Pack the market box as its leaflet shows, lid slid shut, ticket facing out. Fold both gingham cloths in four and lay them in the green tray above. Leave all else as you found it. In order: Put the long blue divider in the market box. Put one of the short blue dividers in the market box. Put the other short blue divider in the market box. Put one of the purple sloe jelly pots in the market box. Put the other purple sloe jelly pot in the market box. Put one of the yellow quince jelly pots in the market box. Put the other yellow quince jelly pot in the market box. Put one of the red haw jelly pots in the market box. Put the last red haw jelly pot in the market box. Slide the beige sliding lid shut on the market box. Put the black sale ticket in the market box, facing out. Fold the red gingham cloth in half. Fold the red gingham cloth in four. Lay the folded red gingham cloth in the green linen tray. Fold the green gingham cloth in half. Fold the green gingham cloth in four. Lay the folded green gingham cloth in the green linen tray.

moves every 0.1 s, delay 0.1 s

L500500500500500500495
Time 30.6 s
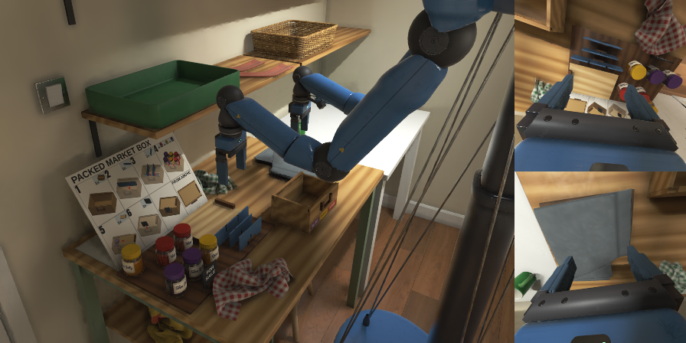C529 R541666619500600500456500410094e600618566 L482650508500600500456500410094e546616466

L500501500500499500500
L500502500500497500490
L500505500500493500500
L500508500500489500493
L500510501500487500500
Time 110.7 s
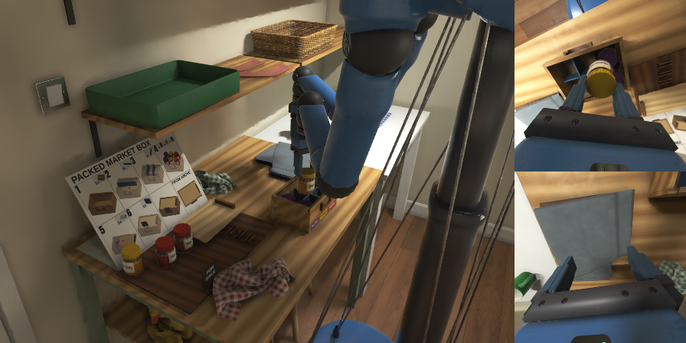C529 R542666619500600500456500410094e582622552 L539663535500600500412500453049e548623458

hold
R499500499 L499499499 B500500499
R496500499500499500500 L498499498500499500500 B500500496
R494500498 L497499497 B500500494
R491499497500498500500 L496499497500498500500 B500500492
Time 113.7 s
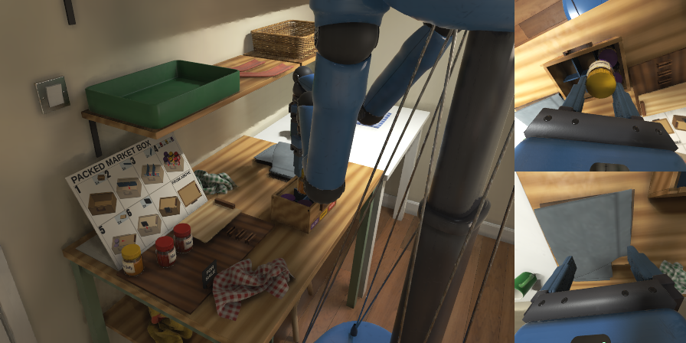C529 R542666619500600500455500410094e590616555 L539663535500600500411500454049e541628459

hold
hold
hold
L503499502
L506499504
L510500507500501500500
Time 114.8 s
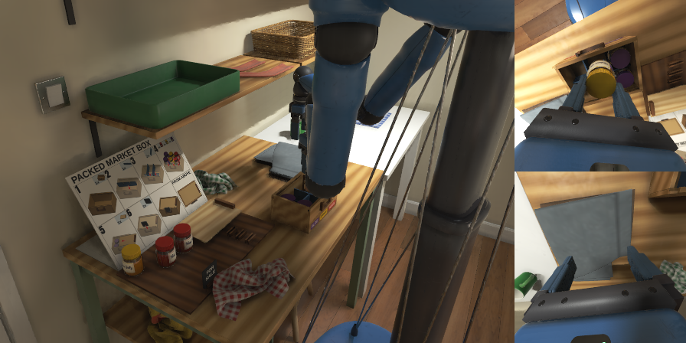C529 R542666619500600500455500411094e590616555 L547664540500600500410500456049e542626464

L503506501
L501504500
hold
hold
hold
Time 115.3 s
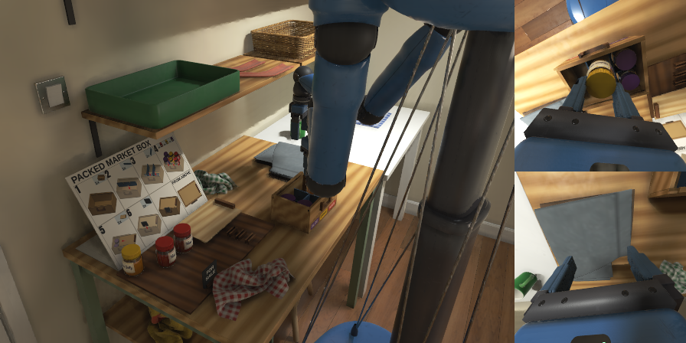C529 R542665619500600500455500411094e590616555 L548667541500600500410500456049e543626464

L500501500
L500504499
L500507499
L500510500
L500512500
L500512499
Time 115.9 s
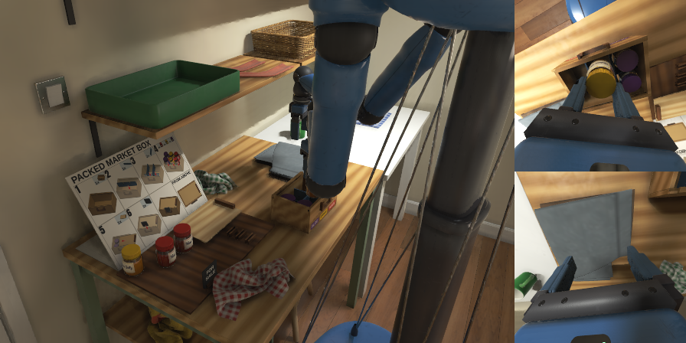C529 R542665619500600500455500411094e590616555 L548671542500600500410500456049e543627463

L500513499
L500514500
L501514500
L501514499
L500513499
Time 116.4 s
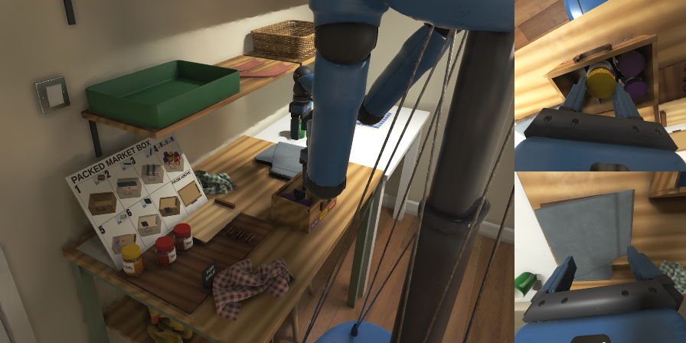C529 R542665619500600500455500411094e590616555 L548679542500600500410500456049e543627462

L500512500
L500512500
L500511500
L500509500
L500507500
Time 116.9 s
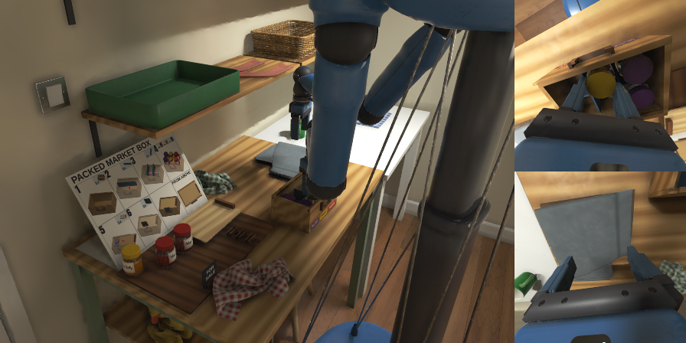C529 R542665619500600500455500411094e590616555 L548686541500600500410500456049e543627462

L500504500
L500502500
hold
hold
hold
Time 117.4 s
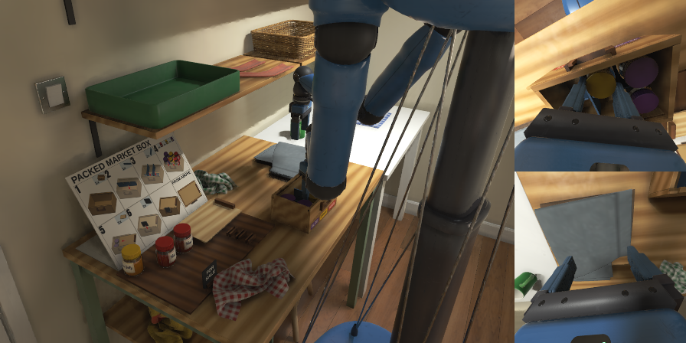C529 R542665619500600500455500411094e590616555 L548689541500600500410500456049e543627462

L501500500500500500514
L501500500500500500505
L500499500
hold
hold
hold
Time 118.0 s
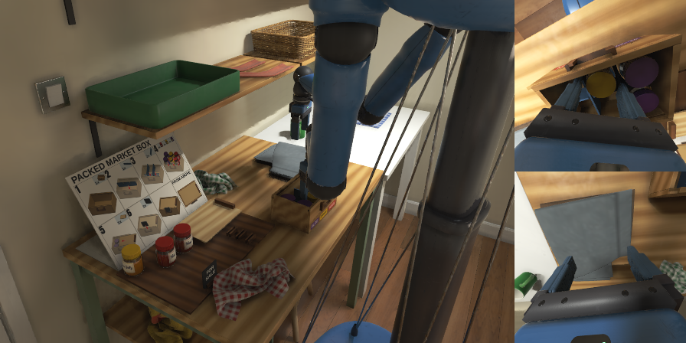C529 R542665619500600500455500411094e590616555 L548689542500600500410500456061e543627462

hold
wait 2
L500498499
L500495499
L500492500
L500488500
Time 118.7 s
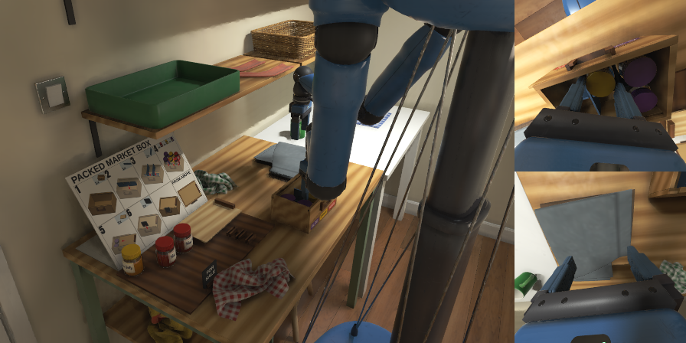C529 R542665619500600500455500411094e590616555 L548688541500600500410500456054e542627462

L500484500
L500482500
L500485500
L500490500
L500495500
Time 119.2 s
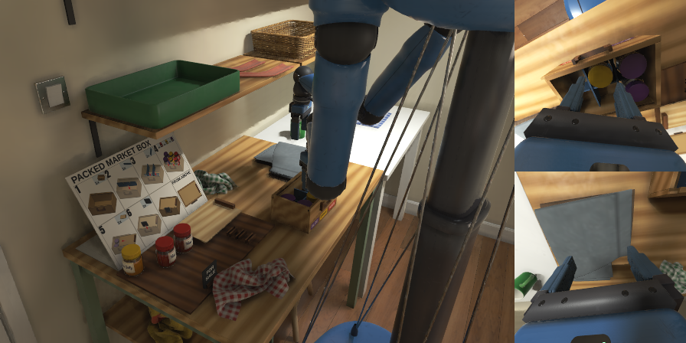C529 R542665619500600500455500411094e590616555 L548680541500600500410500456054e542627462

hold
hold
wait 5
L496500496500501500504
L489500491500502500500
L480500484500502500500
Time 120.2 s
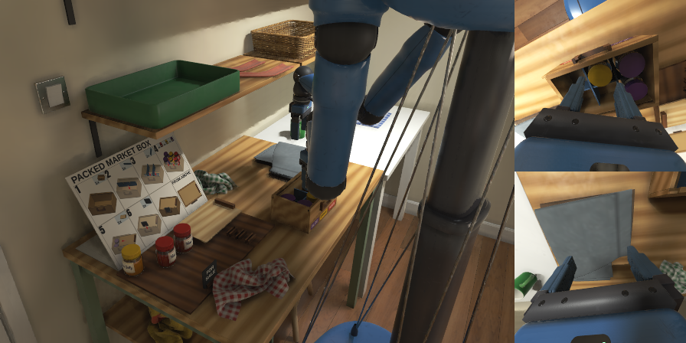C529 R542665619500600500455500411094e590616555 L547679541500600500410500456054e542627461

L473499478500503500500
L470499474500504500500
L468499473500504500500
L467499473500504501500
L468500474500504501504
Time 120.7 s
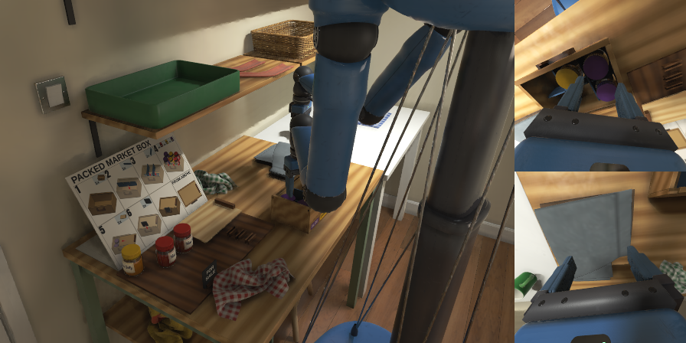C529 R542665619500600500455500411094e590616555 L533679529501600500407501462058e540629450

L468500474500504500500
L467499473500504500500
L467499473500504501500
L467500473499504501500
L467500473499504501500
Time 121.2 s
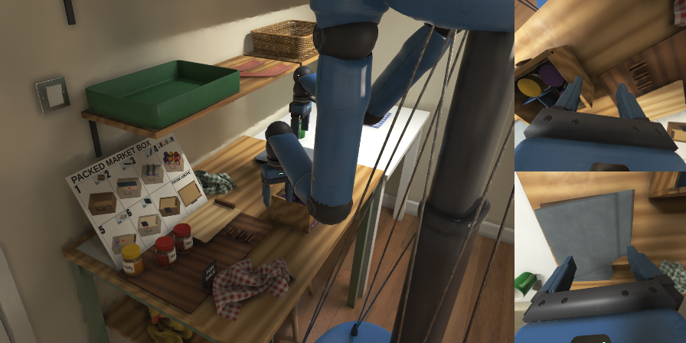C529 R542665619500600500455500411094e590616555 L515678514501600501405501470062e542629439

L467500474500504501500
L467500474500504501500
L467500474499504501500
L467500474499504501500
L466500474500504500500
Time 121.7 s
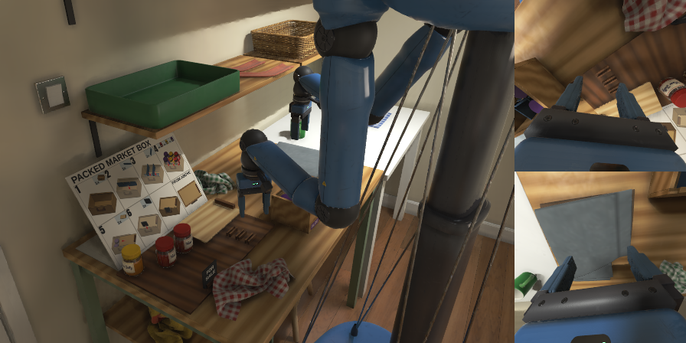C529 R542665619500600500455500411094e590616555 L496678499500600500403500477062e546629436

L466500474500504500500
L466501474499504501500
L466501474499504501500
L466500474499504501504
L466500474499504501500
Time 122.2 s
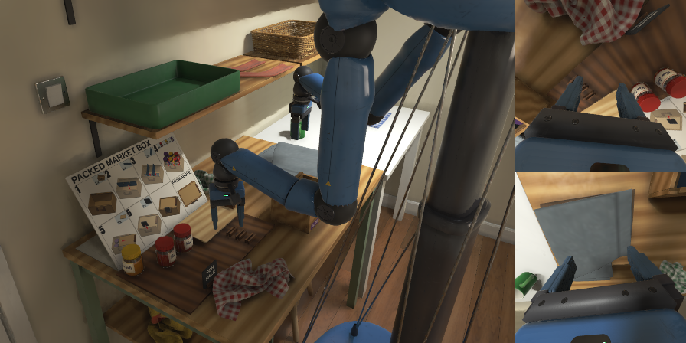C529 R542665619500600500455500411094e590616555 L478679484500600500401501485062e544629440

L466500474500504501500
L466500474500504500500
L466500474499504500500
L465500476499504501500
L464500478500504501500
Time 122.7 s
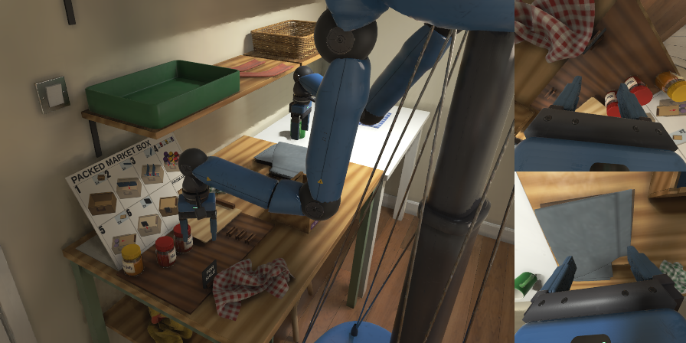C529 R542665619500600500455500411094e590616555 L460679469501600500400501493066e535629444

L463501484500505501500
L461502490499505500503
L459502495499505500500
L458502498500506501500
L460502500500505501500
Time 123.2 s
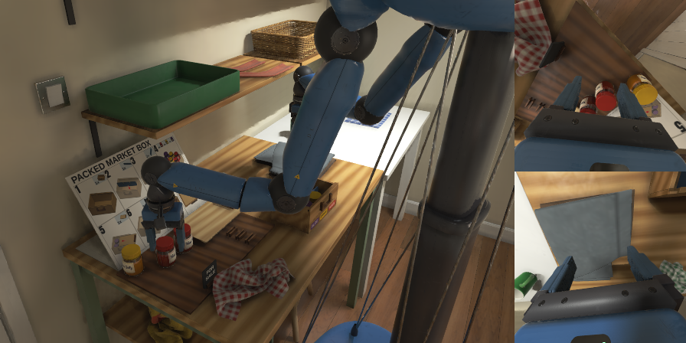C529 R542665619500600500455500411094e590616555 L439680461501600500400501502066e517626447

L462502502500504501503
L466503506500503501495
L471503508500501500494
L478505507
L484508506500500501504
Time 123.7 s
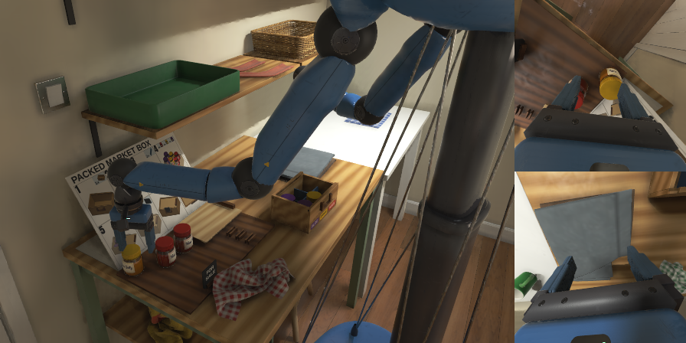C529 R542665619500600500455500411094e590616555 L419682463501600500400500509068e497617449

L491511504
L497512502
L500511500
L500507500
hold
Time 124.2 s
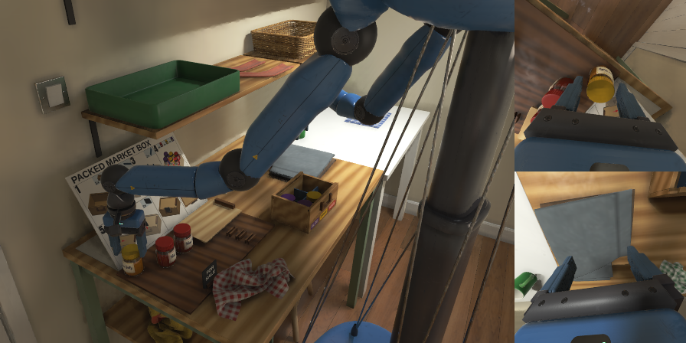C529 R542665619500600500455500411094e590616555 L414688464500600500400500509062e491614451

hold
L500500499
hold
L500500500500500500460
L500500500500500500460
L500499500500500500460
